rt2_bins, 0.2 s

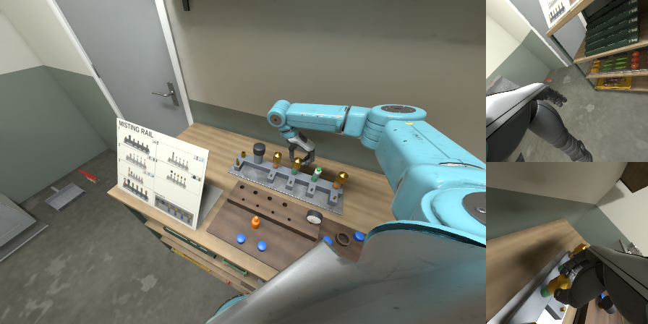R 409 -467 971, 0 0 -100, -75 -66 0, 25, tips 15 26 124, 24 66 125, 6 66 125. L 150 400 754, 0 0 -100, -100 0 0, 96, tips 15 12 123, 21 -106 124, 4 -106 125. Base. Head -30 46. Camera 116 -40 1435, 61 -35 -71, -50 -87 0

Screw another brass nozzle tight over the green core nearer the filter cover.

0 128 128 128 128 128 128 226 127 118 132 129 133 129 128 133 130 128 128 128 128 128 128 0 128 128 128 128 128 128 128 128 128 128 128 128 128 128
